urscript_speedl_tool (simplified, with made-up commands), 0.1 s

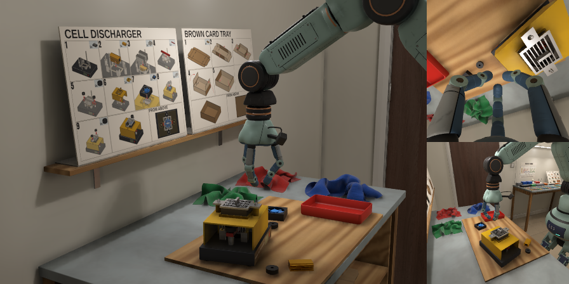R 105 338 1223, 0 100 0, -100 0 -1, 21, tips 0 -20 146, 16 9 145, -15 9 145. Base. Camera 495, 0 20 98, 100 1 0

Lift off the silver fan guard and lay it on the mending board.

speedl(in_tool([0.177, 0.109, -0.038, -0.01, 0.02, 0.76]), a=5)
rq_move(211)
set_thumb([0.000, 0.000, 0.000])
set_index([0.000, 0.000, 0.000])
set_middle([0.000, 0.000, 0.000])
set_base([0.000, 0.000, 0.00])
